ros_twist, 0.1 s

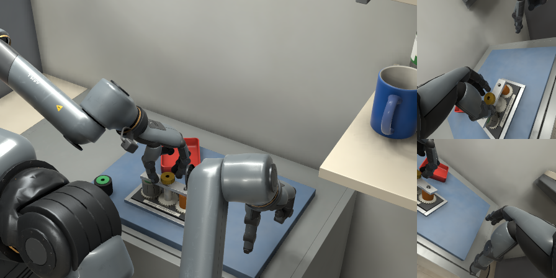R 435 -335 120, 0 0 -100, 100 -6 0, 96, tips 17 -13 122, 29 106 123, 6 107 125, -13 40 67. L 494 -94 107, 0 1 -100, -83 56 0, 33, tips 17 -22 124, 26 -71 125, 6 -71 125, -13 -40 63. Camera -315 -601 885, 72 37 -59, 46 -89 1

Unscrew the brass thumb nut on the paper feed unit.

right_twist: {linear: {x: 0.000, y: 0.000, z: 0.000}, angular: {x: 0.00, y: 0.00, z: 0.00}}
right_gripper: {position: 0.096}
right_thumb: {thumb_x: 0.000, thumb_y: 0.000, thumb_z: 0.000}
right_index: {index_x: 0.000, index_y: 0.000, index_z: 0.000}
right_middle: {middle_x: 0.000, middle_y: 0.000, middle_z: 0.000}
right_ring: {ring_x: 0.000, ring_y: 0.000, ring_z: 0.000}
left_twist: {linear: {x: 0.004, y: 0.002, z: 0.001}, angular: {x: 0.01, y: -0.01, z: -1.24}}
left_gripper: {position: 0.031}
left_thumb: {thumb_x: 0.000, thumb_y: 0.000, thumb_z: 0.000}
left_index: {index_x: -0.001, index_y: 0.011, index_z: 0.001}
left_middle: {middle_x: 0.000, middle_y: 0.000, middle_z: 0.000}
left_ring: {ring_x: 0.003, ring_y: -0.003, ring_z: 0.011}
